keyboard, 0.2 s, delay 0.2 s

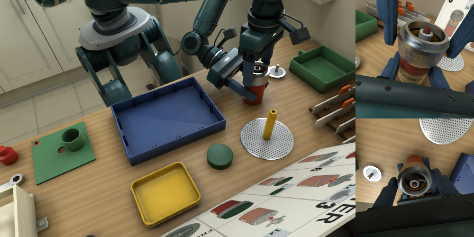R 151 404 489, 1 100 0, -66 0 -75, 70. L 158 458 483, 71 30 -63, -66 1 -75, 50. Camera 496, -7 75 66, 100 10 0

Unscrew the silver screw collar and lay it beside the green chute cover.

R> e24 L> x12
